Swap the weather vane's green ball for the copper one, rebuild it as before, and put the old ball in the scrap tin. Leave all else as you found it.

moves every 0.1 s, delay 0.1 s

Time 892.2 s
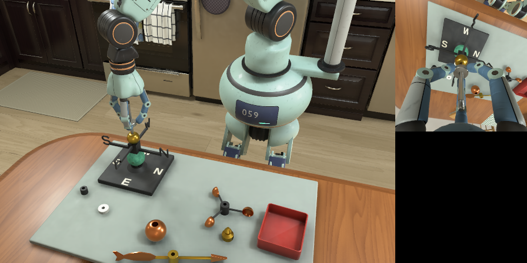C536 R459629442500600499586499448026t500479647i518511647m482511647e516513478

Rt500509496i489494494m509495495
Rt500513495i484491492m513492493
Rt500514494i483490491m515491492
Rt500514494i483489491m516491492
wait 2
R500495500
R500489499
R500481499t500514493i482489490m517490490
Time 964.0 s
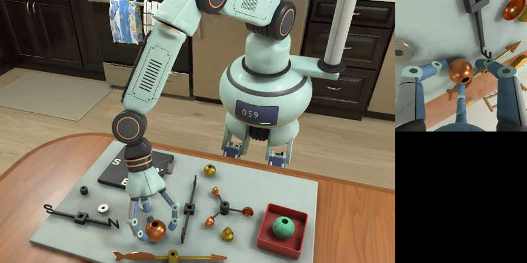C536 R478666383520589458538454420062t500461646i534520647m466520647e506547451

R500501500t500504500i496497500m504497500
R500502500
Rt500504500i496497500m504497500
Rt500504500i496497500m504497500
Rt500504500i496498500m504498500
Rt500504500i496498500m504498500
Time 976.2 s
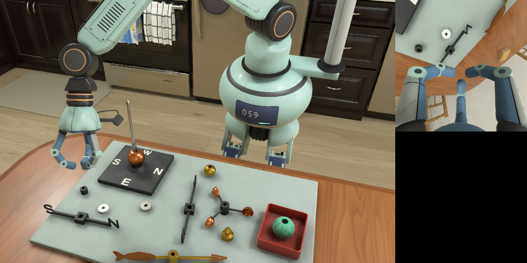C536 R433639401495588452491452413019t500480632i514508632m486508632e497536469

R493548489500507500500t500502501i503501501m497501501
R497542495500504501500
R499531499m496502502
R500518501
R500508501
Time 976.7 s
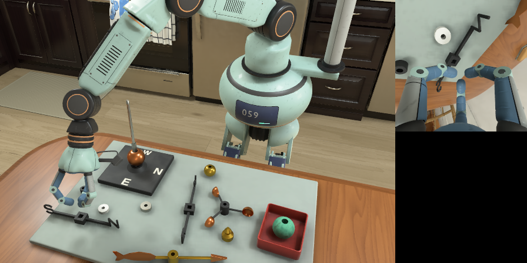C536 R429661395490588453482452414017t500483632i514508632m486508632e492553462

R500503500
R500501500500501500500
hold
hold
Ri500501503m499501503
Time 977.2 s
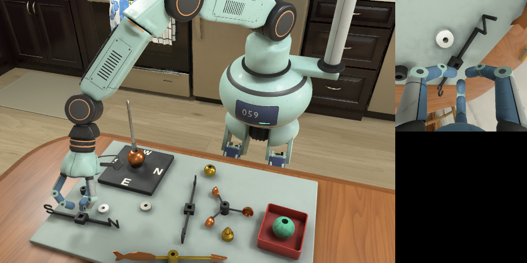C536 R429664395490588453481452415018t500483632i515508632m485508632e491554462

Ri505503505m495503505
Ri505503505m494503505
Ri506504504m494504504
Ri505503504m495503504
Ri504503504m496503504
Ri504502503m496502503
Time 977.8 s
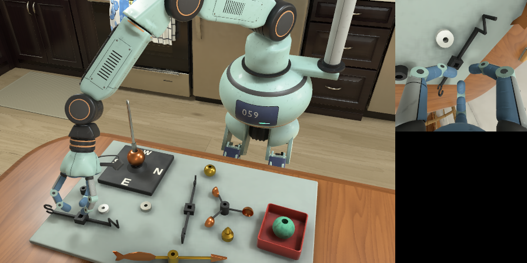C536 R429664395489588453481452415030t500483632i522513639m477513640e491554462

Ri504502503m496502503
Ri504502503m496502503
Ri503502503m497502503
Ri504502503m497502503
Ri504502503m497502503
R500501500
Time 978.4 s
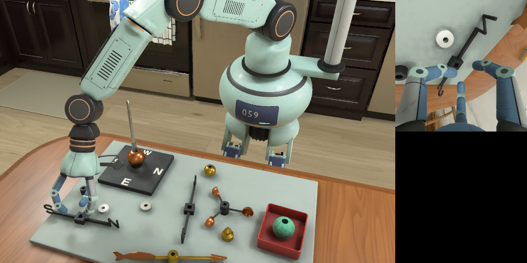C536 R429664395489588453481452415040t500483632i529517645m471517645e491554462

R500505501500501500500t500499500i501501501
R500510502500502500500
R501515502500502500500
R501517501500502500500
R500513500
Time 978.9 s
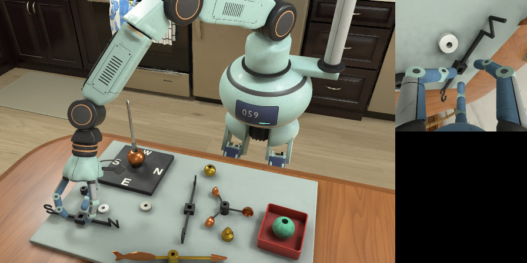C536 R429669396488588453479452415044t500483633i531518647m469518647e491556461

R499506498
R500502498
hold
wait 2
Ri495497502m505497502
hold
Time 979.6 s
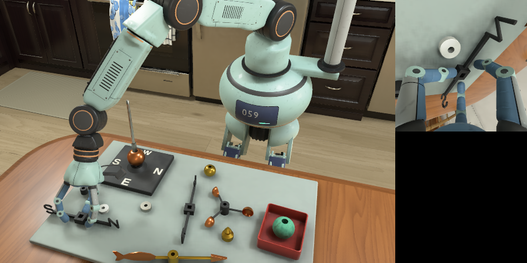C536 R429671395488588453478452415044t500483633i531518647m469518647e490559461

Ri495497502m506497502
Ri494497501m506497501
Ri494497501m506497501
Ri494496501m507496500
Ri493496500m507495500
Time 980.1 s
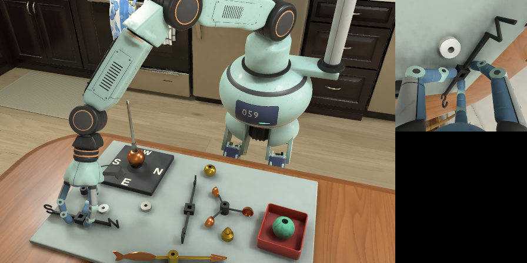C536 R429671395488588453478452415032t500483633i524514649m477514650e490559461

Ri492495499m508495499
Ri491495498m509495498
Ri490495498m510495497
Ri490495497m510495497
hold
R500500500m510497497
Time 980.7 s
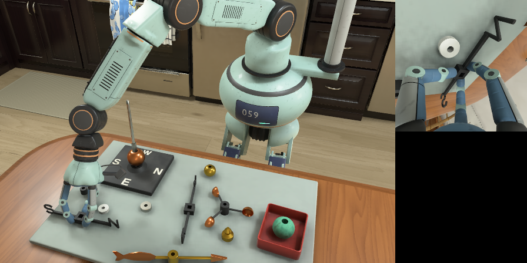C536 R429671395488587453478452415024t500482633i519510651m481509650e490558461

R500496500i490497497
R500489500
R501476502
R504465507500501500500
R509458514
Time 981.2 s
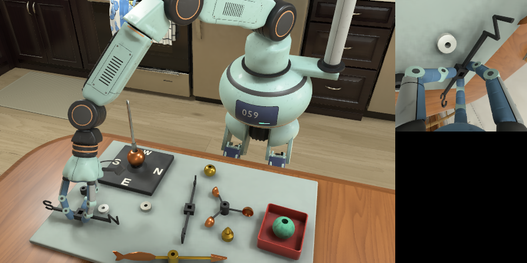C536 R429666395488588453478452415024t500482633i519509651m482508651e492554462

R512454520500501500500
R513454522500501500500
R514454522500501500500
R514454522
R514453523501501499500
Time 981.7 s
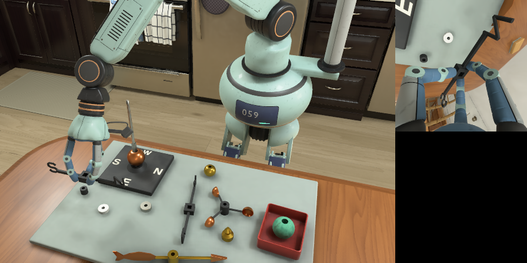C536 R436641405486587453476451416024t500482633i519509651m482508651e501531470

R515453523501502499500
R514454522
R514453522500501500500
R514455523
R517461528500501499500
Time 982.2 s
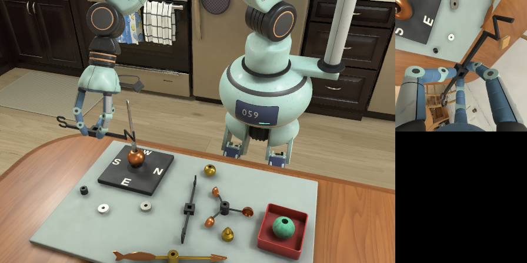C536 R443616418485587453474451417024t500482633i519509651m482508651e515512481

R521468534
R524480538501501500500
R523492537501501500500
R518499530
R512502520
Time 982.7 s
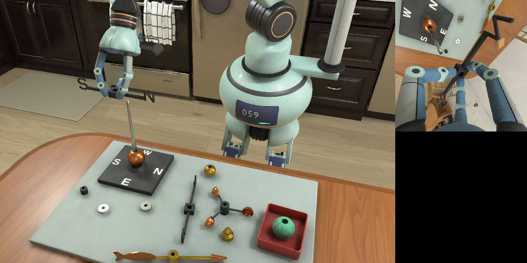C536 R455602436484587454472451417024t500482633i519509651m482508651e531499494

R506503511
R502503504
hold
R500501500
hold
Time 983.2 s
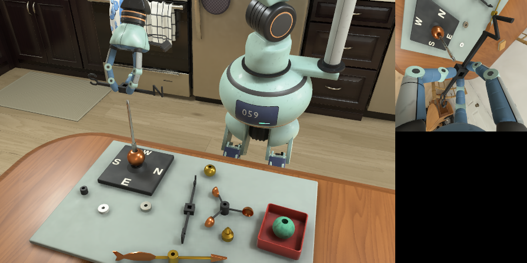C536 R458603442484587454472451417024t500482633i519509651m482508651e534498496

R500500500500501500500
hold
hold
R500502500
R500505500
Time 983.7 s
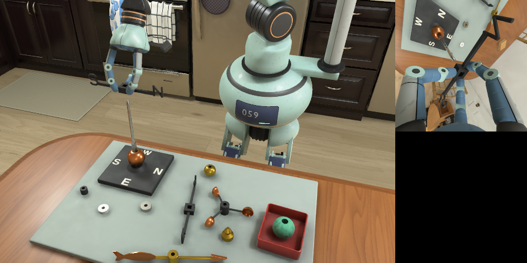C536 R458603442484587454472451417024t500482633i519509651m482508651e534498496

R501507500
R501507499
R500508499
R500508500
R500507500
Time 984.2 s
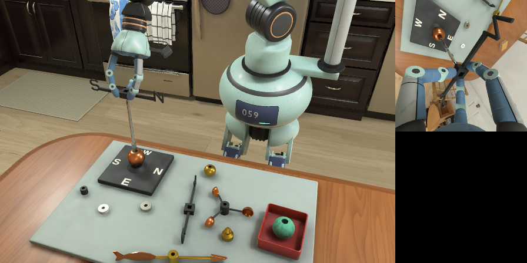C536 R458607441484587454472451417024t500482633i519509651m482508651e532499495

R501506500
R501505500
R500504500
R500504500
hold
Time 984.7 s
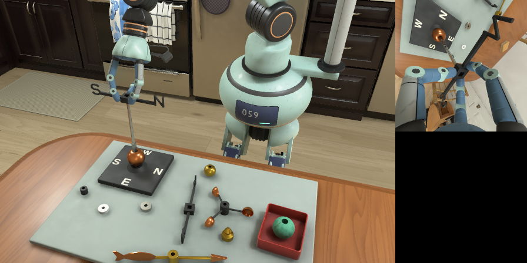C536 R458610441484587454472451417024t500482633i519509651m482508651e531500494

R500501500
hold
hold
hold
R500506500
R500514501
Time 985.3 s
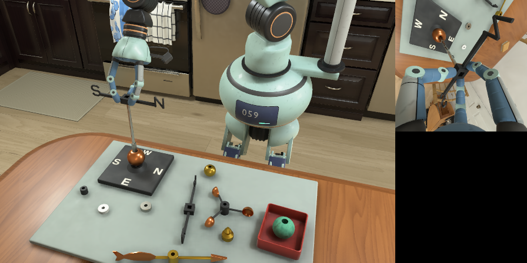C536 R458611441484587454472451417024t500482633i519509651m482508651e530500494

R500523501
R500530500
R500534500
R501535501
R501535501501500500500
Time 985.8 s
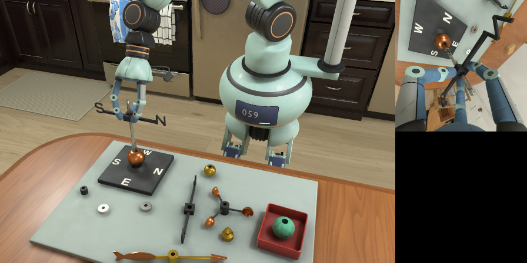C536 R458626441484587454472451417024t500482633i519509651m482508651e522504490

R500535501
R500535501
R501534500
R501531500
R500526501
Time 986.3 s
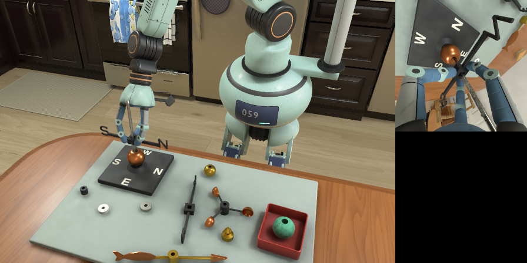C536 R459645441484587454472452417024t500482633i519509651m482509651e510514484

R500518501
R500509501
hold
hold
R500501500
hold
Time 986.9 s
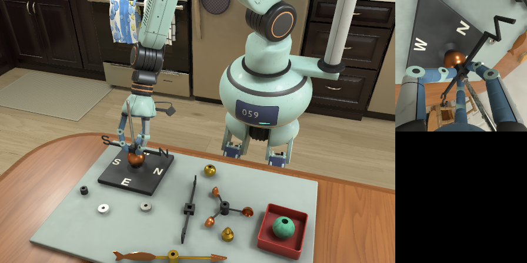C536 R458652441484587454472451417024t500482633i519510651m482509651e505519481

Ri508505500m492505500
Ri507504500m493504500
Ri506503499m494503499
Ri506503499m494503499
Ri505504499m495504499
Ri505504498m495504498
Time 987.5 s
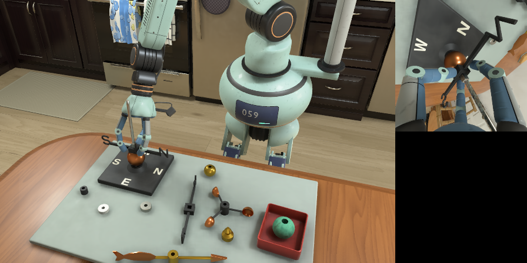C536 R458652441484587454472451417034t500482633i526514650m475513650e505519481

Ri504504498m495504498
Ri502501498m498502498
Rm499501499
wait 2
R501499501
R501497503
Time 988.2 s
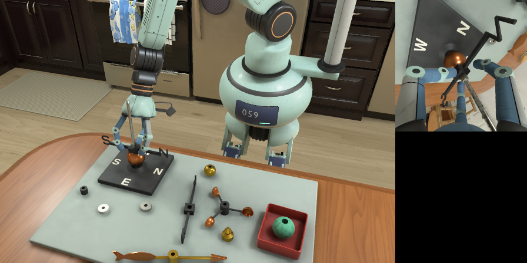C536 R458652441484587454472451417043t500482633i531517647m470517647e505519481

R501492502
R500486500i500501499
R500473500m499500499
R500461500
R500452500
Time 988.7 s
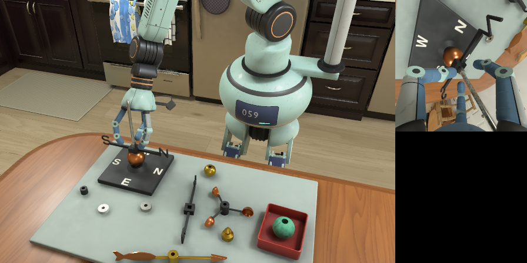C536 R459645442484587454472451417043t500482633i530518647m470517647e509515484

R500449499
R500448499
R500450500
R500458499499499499500
R501467498499498499500
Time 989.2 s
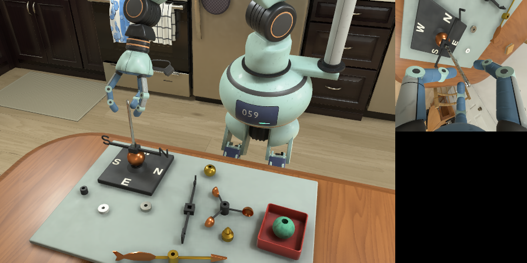C536 R459618442484588455472452417043t500482633i531518647m469518646e527502492

R504482494500494500500
R507495491500490500500
R510507488500486500500
R511515486500483500500
R512519486500481500500
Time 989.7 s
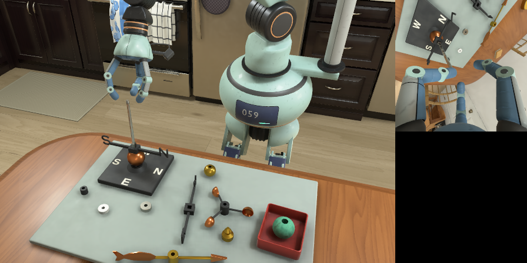C536 R462610439491588453484452414043t500482633i531518647m469518646e530500493

R513519486500481500500
R513519485500482500500
R513519485500482500500
R513519486500482500500
R513518486500482499500
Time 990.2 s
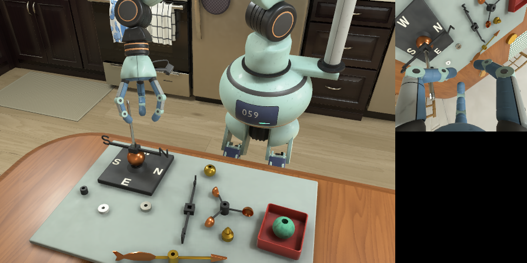C536 R470620430508588453515452414043t500482633i531518647m469518646e522506487

R513519485500482499500
R513519485499482500500
R513519485499482500500
R513518485500482500500
R513518485500482500500
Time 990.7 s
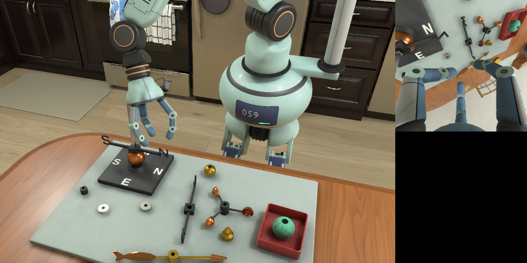C536 R477630423524587458543451424043t500482633i531518647m469518646e514513479

R513519485500482500500
R513519485500482500500
R513519485500483500500
R513518485500483500500
R513518485500482500500
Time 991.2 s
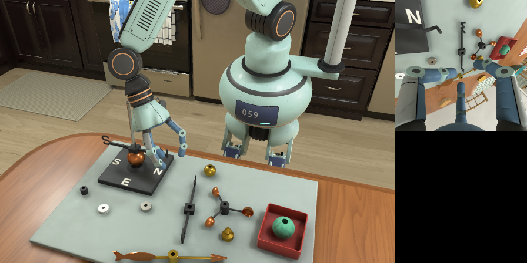C536 R485641415537587469566452443043t500482633i531518647m469518646e510523469

R514518485499482500500
R514519484499482500500
R514519484500482500500
R513519485500482500500
R512521486500484500500
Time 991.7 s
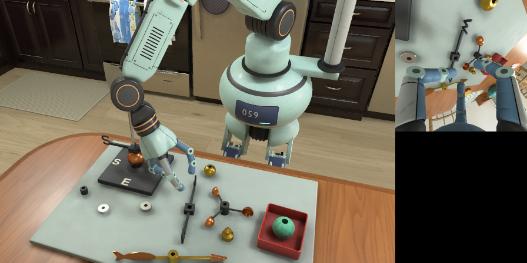C536 R493651407546587483582451469043t500482633i531518647m469518646e508534459

R510524488500487500500
R506525493500492501500
R502523498
R500515500499500500500
R500508500
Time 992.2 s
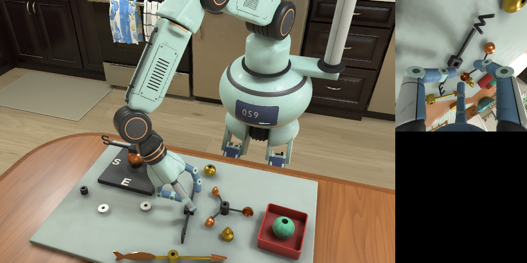C536 R497664402548588493587452486043t500482633i531518647m469518646e507546451

hold
hold
hold
R499505501
R498509501
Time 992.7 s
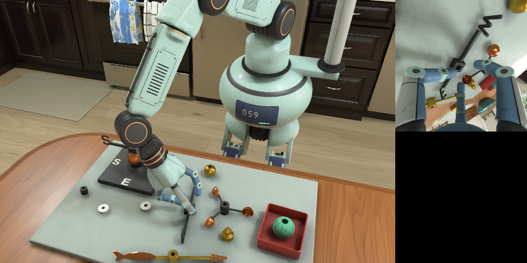C536 R497666402548587492586451487043t500482633i531518647m469518646e507547450

R498511501
R498511501
R499507501
R501503500
R502501500
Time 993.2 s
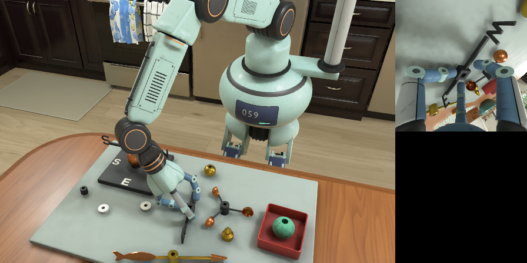C536 R496671402548587492586451487043t500482633i531518647m469518646e505551449

R502501500
R501501500
hold
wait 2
Ri495497502m506497502
hold
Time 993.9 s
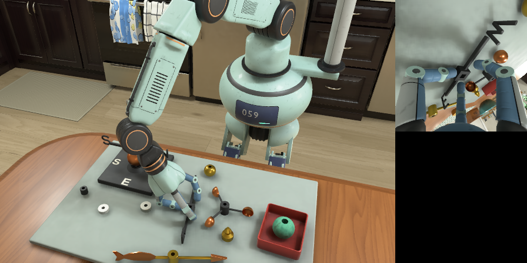C536 R497671402548587492586451487043t500482633i531518647m469517647e506551449

Ri495497502m506497502
Ri495497501m506497501
Ri495496501m506497501
Ri494496501m506497501
Ri493496500m507496500
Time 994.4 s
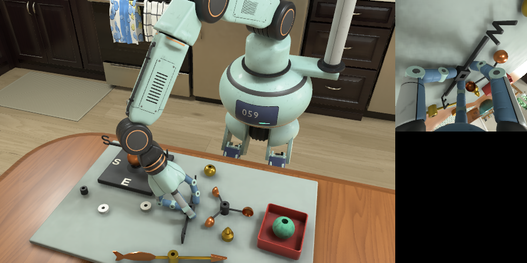C536 R497671402548587492586451487031t500482633i523513649m478513649e506551449

Ri492496499m507496499
Ri492495499m508495499
Ri492495499m508495499
Ri491495498m509496498
Ri490495497
